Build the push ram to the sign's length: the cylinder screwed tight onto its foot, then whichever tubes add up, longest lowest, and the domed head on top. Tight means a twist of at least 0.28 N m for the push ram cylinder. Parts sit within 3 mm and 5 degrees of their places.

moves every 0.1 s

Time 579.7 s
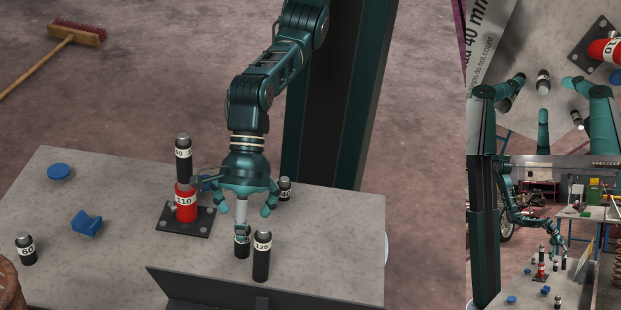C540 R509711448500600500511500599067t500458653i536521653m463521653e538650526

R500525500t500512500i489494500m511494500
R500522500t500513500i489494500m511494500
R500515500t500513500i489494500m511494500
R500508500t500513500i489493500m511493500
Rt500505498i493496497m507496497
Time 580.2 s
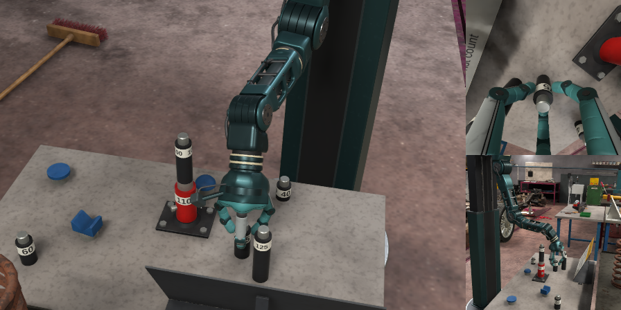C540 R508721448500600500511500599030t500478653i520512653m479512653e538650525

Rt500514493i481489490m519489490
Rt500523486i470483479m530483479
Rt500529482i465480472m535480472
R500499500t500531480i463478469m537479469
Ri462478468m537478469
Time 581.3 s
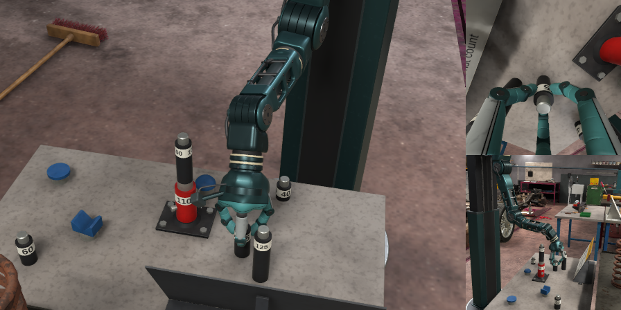C540 R509720449500600499511501599024t500480651i518510651m482510651e538650525

R500493500500499500500
R500485500500498500500
R500472500500497500500
R499460501500496500500
R498450502500495500500
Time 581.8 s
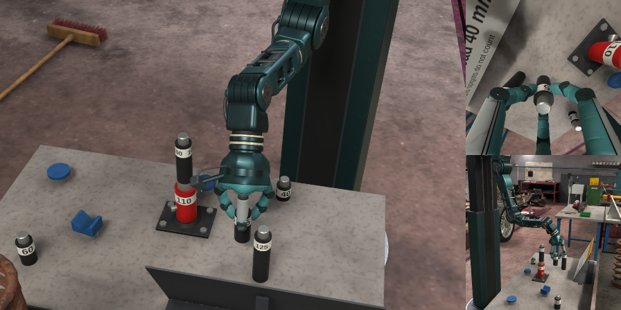C540 R508707449500600499506501600024t500480651i518510651m482510651e538650526

R496446503501495500500
R494444504501495500500
R492444506500496499500
R488446509500497499500
R484448512
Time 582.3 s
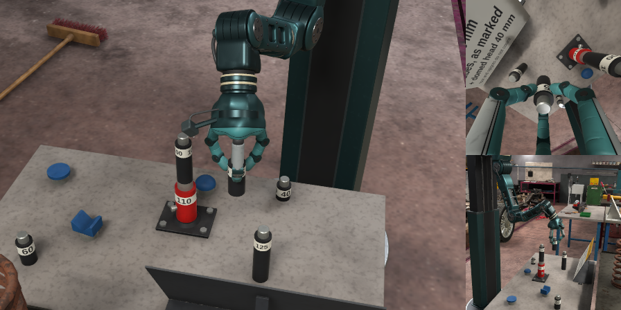C540 R504679452500600499499501600024t500480651i518510651m482510651e535649523

R479451516501500500500
R474455520501502500500
R468463525501504500500
R463473528501506500500
R462485529500507500500
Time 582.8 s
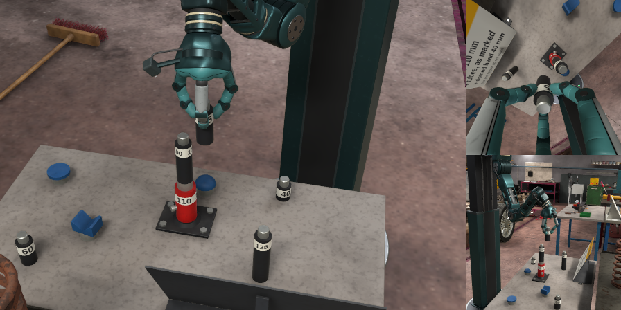C540 R488660464500600500505500600024t500480651i518510651m482510651e524645520

R466494527500507500500
R477503518
R489509508
R497508502
hold
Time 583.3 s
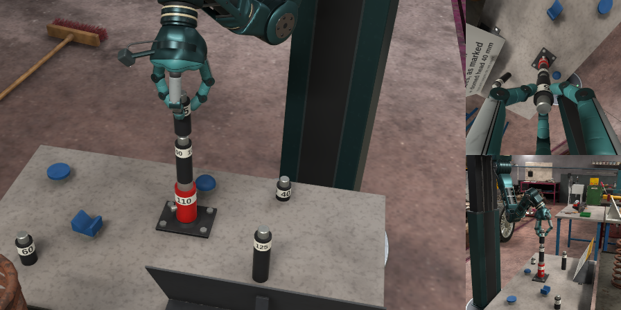C540 R480662471500600499510501600024t500480651i518510651m482510651e520645523

hold
hold
R500501500i463477468
R500503500
R500506500i463477467
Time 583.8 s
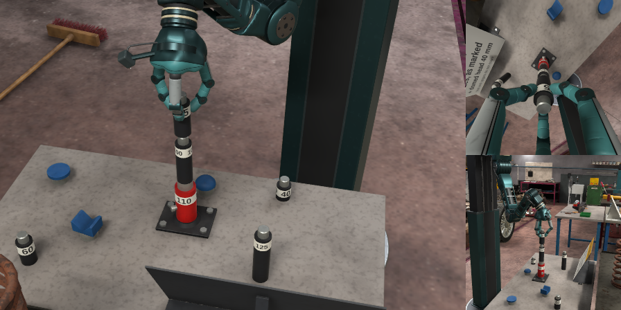C540 R480663471500600500510500600024t500480651i518510651m482510651e521645523

R500507500
R500509500i463477468
R500511500i463477468
R500511500i463477468
R500509500i463477468
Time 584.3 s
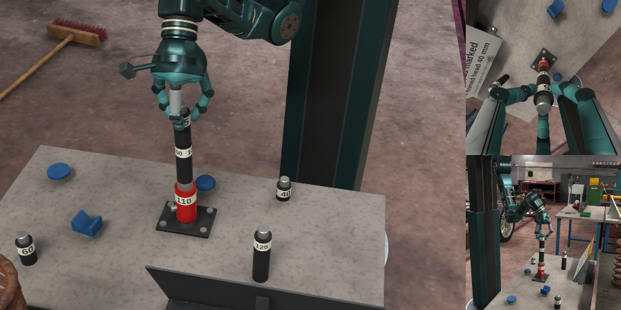C540 R480668470500600500510500600024t500480651i518510651m482510651e523646525

Ri463477468
R501502501i463477468
Ri463477468
Ri463477468
Rt500524487i470481478m529482479
Rt500508497i489493495m511493495
R500501500t500499500i500500501m500500501
R500500500t500499500i501500500m499500500
